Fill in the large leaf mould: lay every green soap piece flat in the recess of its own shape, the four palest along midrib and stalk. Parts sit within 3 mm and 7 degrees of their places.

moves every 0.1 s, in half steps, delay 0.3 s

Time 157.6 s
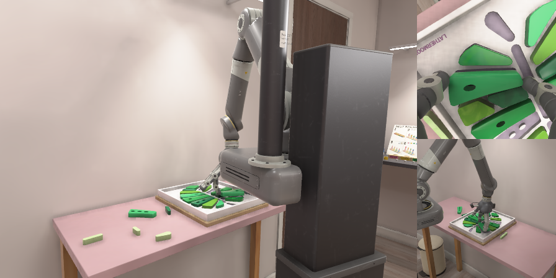C507 R531587524503599483401500485098t500438677i530627655m500559678r470625657e543430494

hold
R500506500
R498510499501498498500
R498512499
R498510499501500498500
R500508500
R502506501
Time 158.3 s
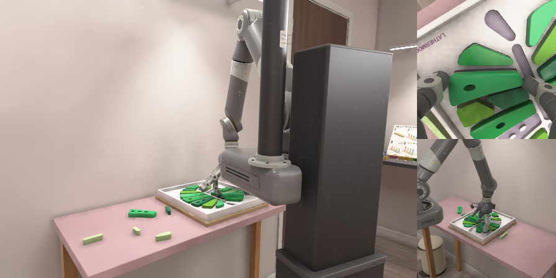C507 R530588524503599484401500485098t500438677i530627655m500559678r470625657e542431495

hold
R500500500
hold
hold
Rt500490499m500504500
R500500500t500486499m500505500
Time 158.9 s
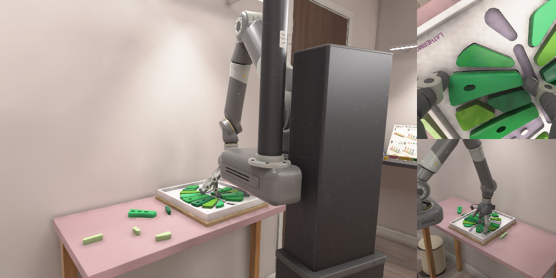C507 R530590524504599484401501485098t500438677i530627655m500559678r470625657e541432496

Rt500484498m500507500
Rt500495499m500503500
Rt500504500m500500501
Rt500508500m500498500
hold
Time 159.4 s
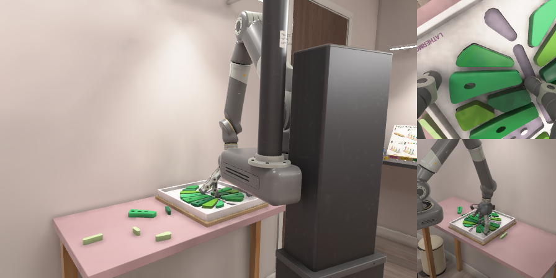C507 R530590524504599484401501485115t500425676i530627655m500564678r470625657e541432496

Rt500504500
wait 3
R500480500t500503500i500498502m500495500r500499500
R498460499500498500500t500511500m500487500
R488450493500490500500t500511500
R469450488500476500500t500510500m500488500r500503497
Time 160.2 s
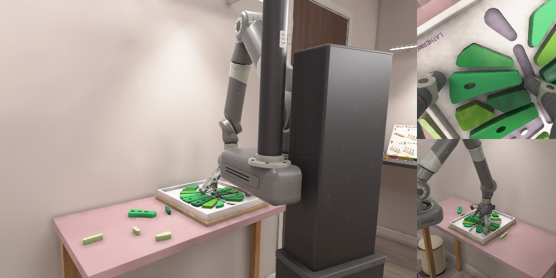C507 R530590524504599484401501485106t500433676i530627655m500562678r470625657e541432496

R442470477498454499500t500507500m500489500e472484467
R416490466497434500500t500506500m500495500e455498480
R398502460497422500500t500507500m500495500
R392502458500414500500t500510500
R389500456500412500500t500506500i500499501m500489499r500504497
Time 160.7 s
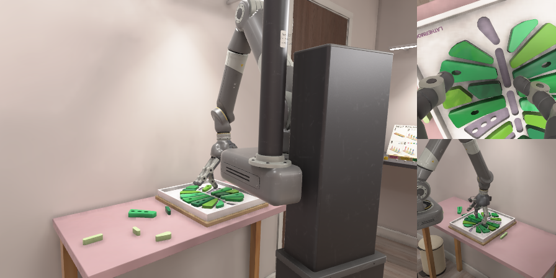C507 R521579520507599486409501459077t500444676i530625657m500545678r470620661e540425486

R390500454497412500500t500502500i500500499m500499500r500505496
R392502455497414500500t500504500i500499500m500495500r500504496
R393504456499414502500i500501499m500504500r500502498
R398512457499418502500i500505496m500503500r500502498
R410524461500428500500i500505496r500504496
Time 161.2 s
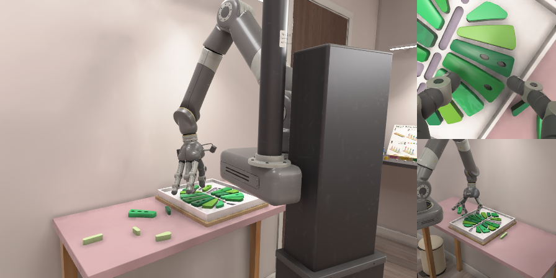C507 R491579508516598494469499405063t500452676i530623658m500539678r470623658e526428482

R435526474500448500500
R459520485499470502500
R483510493500486503500r500504496
hold
hold
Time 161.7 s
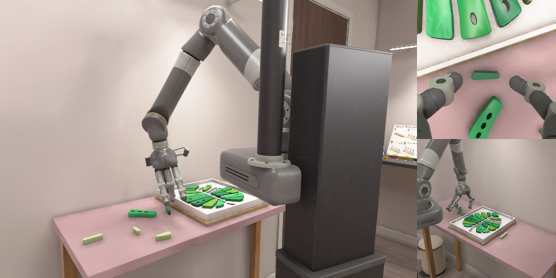C507 R467584499517598504533498406063t500456676i530624657m500542678r470622659e512435481

hold
hold
hold
R502498501
hold
